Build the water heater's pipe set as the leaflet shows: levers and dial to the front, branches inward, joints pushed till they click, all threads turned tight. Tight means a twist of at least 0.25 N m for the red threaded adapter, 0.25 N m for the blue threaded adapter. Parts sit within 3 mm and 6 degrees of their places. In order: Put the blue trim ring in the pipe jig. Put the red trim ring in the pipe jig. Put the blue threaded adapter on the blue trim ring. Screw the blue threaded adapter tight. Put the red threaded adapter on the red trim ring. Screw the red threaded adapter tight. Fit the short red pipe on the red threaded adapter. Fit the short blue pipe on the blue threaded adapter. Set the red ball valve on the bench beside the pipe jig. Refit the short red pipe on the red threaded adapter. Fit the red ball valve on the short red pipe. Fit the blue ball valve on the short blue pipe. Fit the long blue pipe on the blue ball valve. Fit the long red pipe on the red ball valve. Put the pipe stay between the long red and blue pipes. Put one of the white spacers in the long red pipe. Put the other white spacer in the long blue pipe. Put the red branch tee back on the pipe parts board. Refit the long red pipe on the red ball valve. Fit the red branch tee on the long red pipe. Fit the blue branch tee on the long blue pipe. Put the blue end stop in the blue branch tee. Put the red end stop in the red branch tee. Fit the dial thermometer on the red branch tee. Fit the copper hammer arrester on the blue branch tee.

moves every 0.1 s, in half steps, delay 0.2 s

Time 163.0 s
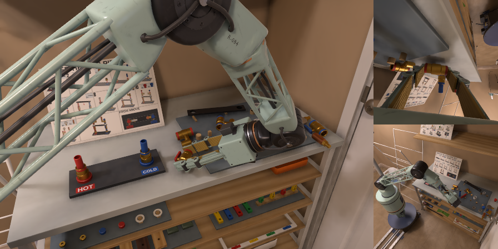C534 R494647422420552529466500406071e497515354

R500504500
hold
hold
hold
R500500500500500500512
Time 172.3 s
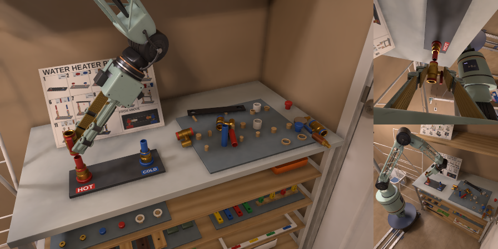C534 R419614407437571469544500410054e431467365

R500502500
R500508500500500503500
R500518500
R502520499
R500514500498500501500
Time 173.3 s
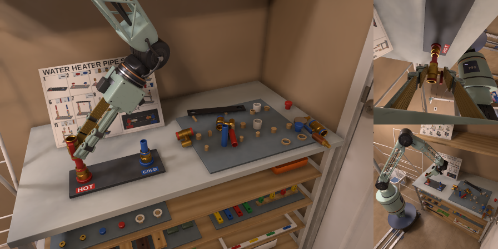C534 R419619407436570468544500410054e433470368

hold
hold
hold
R500506500
R500512500
R500516500
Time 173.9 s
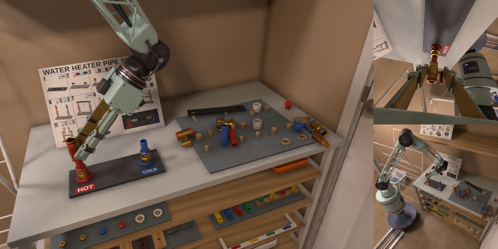C534 R419620407436570468544500410054e434470369

R500512500
R500510500
R499506498502500499500
hold
hold
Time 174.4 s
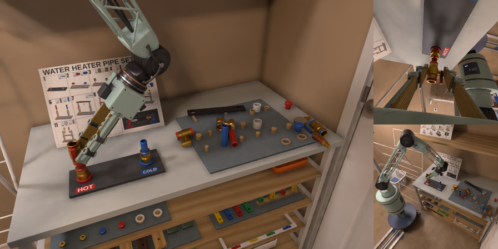C534 R419623407436570468544500410054e435472370

R500504500
hold
hold
R497506500500500497500
R496510498500500494500
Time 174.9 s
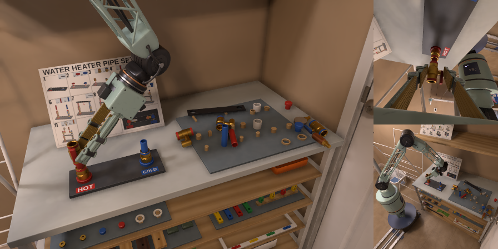C534 R419623407436570468545500410054e435472370

R496516498500500494500
R495522497500500494500
R495522497500500494500
hold
hold
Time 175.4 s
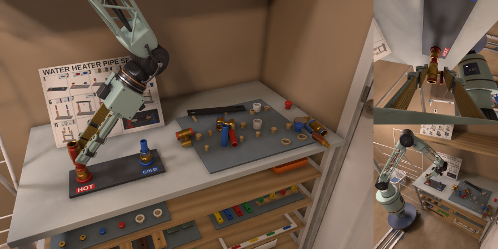C534 R419624407437571469544500410054e434471370

R497510500500498500500
R501502502500500503500
R501498502501500504500
R501494502501500504500
hold
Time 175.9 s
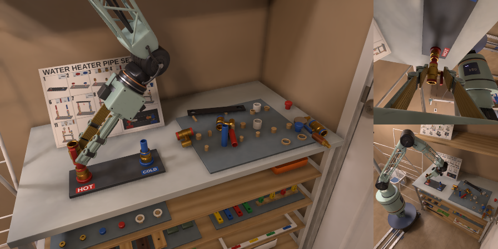C534 R419624407436570468544500410053e435473370

hold
hold
R500496500
R500494500
hold
hold
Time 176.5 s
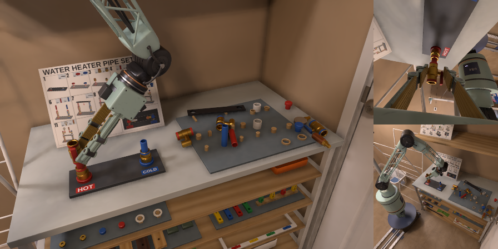C534 R419623407435569468544500410053e435472370

hold
R500504500500500500500
R499508498
hold
R499500498500500500500
hold
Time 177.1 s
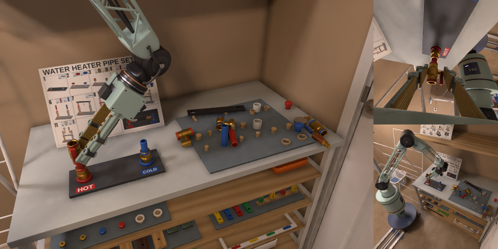C534 R419624407436570468544500410053e435473370

hold
R498500501500500500511
hold
hold
hold
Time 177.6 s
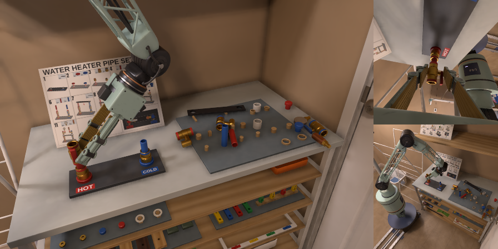C534 R419623407436570469544500410057e434472370

R507494502
R518482508
R526470512502500496500
R526462515505502488500
R516458510510502475500
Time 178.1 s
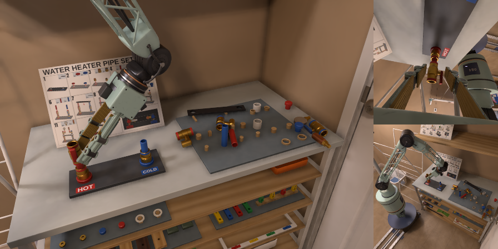C534 R421621408436570469544500410065e435471368

R508454506515504466500
R497450503517504462500
R489452499517504459500
R478456496517504459500
R469458492519504457500
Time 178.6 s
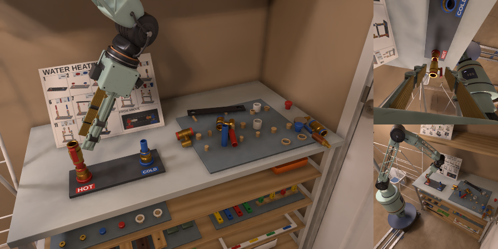C534 R424610410455587479541500409065e418453350

R465466490517502459500
R461478489517502462500
R468502491515504466500
R477520491513504473500
R486528496508502482500
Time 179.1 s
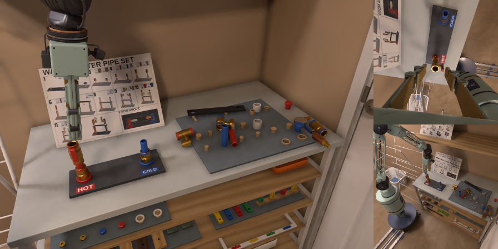C534 R415602408488599495538499407065e395438329

R493524498503500492500
R499514498
hold
R500500500
hold
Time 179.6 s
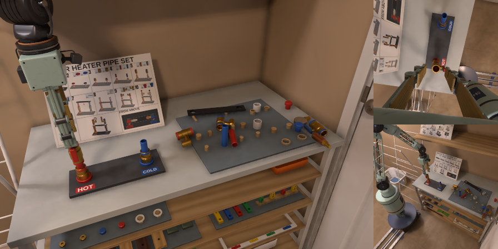C534 R413607407500600500537500407065e391438328

hold
hold
R500500500500500500460
R500500500500500500460
R500500500500500500460
R500500500500500500460
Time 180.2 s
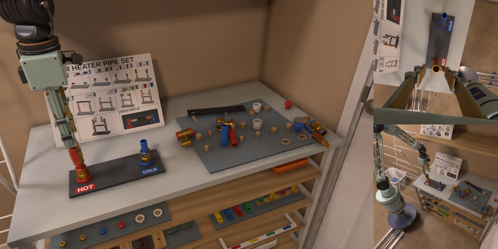C534 R413607407500600500537500407062e392438328

R500500500500500500460
R500500500500500500465
hold
hold
hold
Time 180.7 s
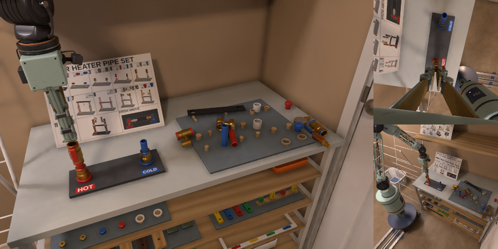C534 R413607407500600500537500407000e392438328

hold
R502504499
R502510499
R502514499502500499500
R500514500
R500514500
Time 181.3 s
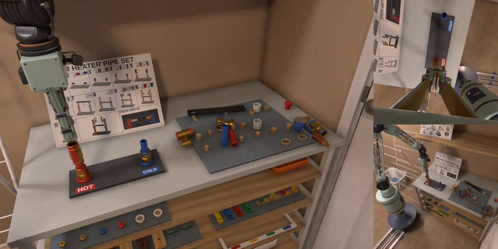C534 R413609407500600500537500407000e392438329

R500512500
R500508500
hold
R500502500
hold
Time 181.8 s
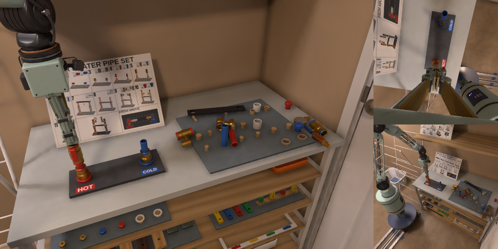C534 R413611407500600500537500407000e392439331

hold
R500508500
R500516500
R500524500
R500530500
R502532499
R502530499
R500524500500500500500
R500516500
R500510500
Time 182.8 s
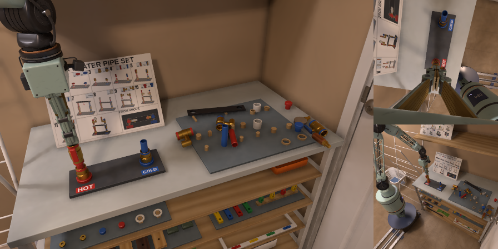C534 R413611407500600500537500407000e393439331

R500506500
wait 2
R500492500
R503478500500500503500
R510472502497500508500
R520480504492500518500
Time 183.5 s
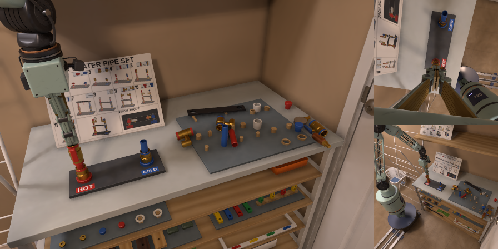C534 R413610407500600500537500407000e392438329

R531492508488502532500
R539500509484502543540
R543510510482502547540
R540518510482502550540
R536526508482502550540
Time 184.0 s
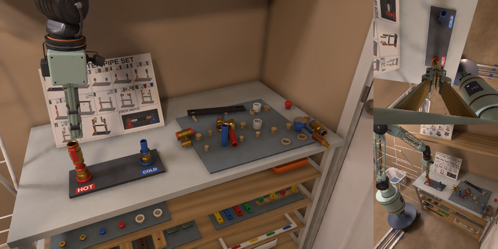C534 R420606408476597492535501407000e408445339

R529534506481502548540
R518538503481502545538
R506536498484502540500
R493532495488502535500
R483526493493502522500
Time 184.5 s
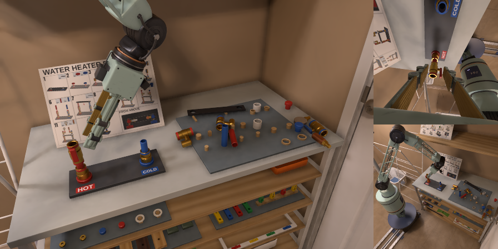C534 R427614409440577478534500406067e435466361

R483522493496502511500
R489510494
hold
hold
R490510498502500499500
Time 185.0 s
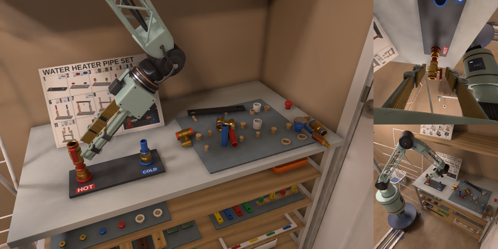C534 R425619408430567476533500405069e441472366

R481520493
R474524491502500496500
R475524492
R477520491
R483518493
